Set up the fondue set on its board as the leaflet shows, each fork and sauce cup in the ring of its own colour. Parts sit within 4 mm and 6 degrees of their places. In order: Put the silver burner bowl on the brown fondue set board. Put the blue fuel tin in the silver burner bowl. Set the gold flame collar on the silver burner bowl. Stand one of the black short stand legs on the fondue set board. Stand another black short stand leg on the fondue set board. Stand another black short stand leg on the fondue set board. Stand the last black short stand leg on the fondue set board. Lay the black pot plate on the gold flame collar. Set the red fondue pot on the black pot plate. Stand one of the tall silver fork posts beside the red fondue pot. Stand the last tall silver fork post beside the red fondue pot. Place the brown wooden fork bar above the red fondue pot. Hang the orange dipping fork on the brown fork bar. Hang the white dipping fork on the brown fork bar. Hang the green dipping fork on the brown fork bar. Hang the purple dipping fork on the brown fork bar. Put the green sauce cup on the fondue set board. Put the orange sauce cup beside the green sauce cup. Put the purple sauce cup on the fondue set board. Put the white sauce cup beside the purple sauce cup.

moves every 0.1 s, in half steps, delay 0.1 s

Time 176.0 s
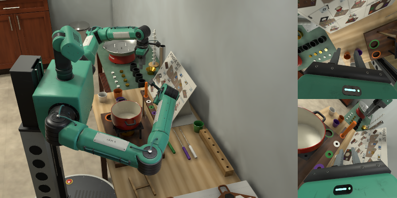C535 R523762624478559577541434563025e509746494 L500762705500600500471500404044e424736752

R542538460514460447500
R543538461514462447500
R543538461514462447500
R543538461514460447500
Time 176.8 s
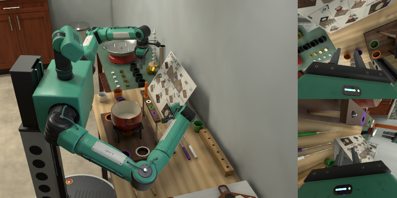C535 R542780607478562576447428544025e504763489 L500762705500600500471500404044e424736752

R541542462513460449500
R540546463512458446500
R536550466512460446500
R533556471513460449500
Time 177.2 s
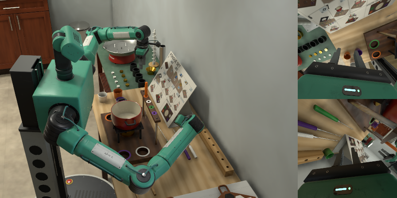C535 R552789599479563575414452516025e502769490 L500762705500600500471500404044e424736752

R529562473513460449500
R523562479511462453500
R513556487509470463500
R506542494506480475500
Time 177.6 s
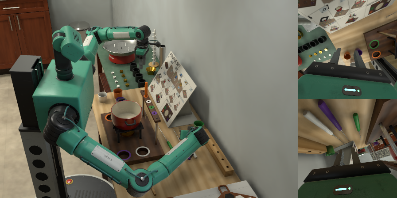C535 R558803593479564574402487484025e500776492 L500762705500600500471500404044e424736752

R502526497503488483500
R499510497
hold
R497498498500500500500
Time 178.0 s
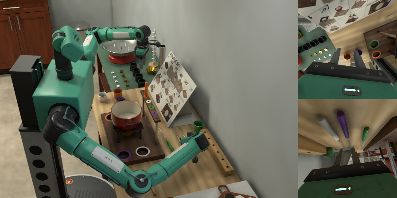C535 R559810593480564574404500474025e499779493 L500762705500600500471500404044e424736752

R498498499
hold
R505498496
R515498491
R527498487
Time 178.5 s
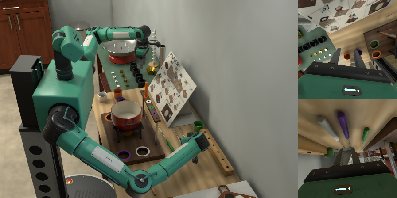C535 R560810593480564574404500474025e499779493 L500762705500600500471500404044e424736752

R534498484500498500500
R530496486
R520496491
R508498495
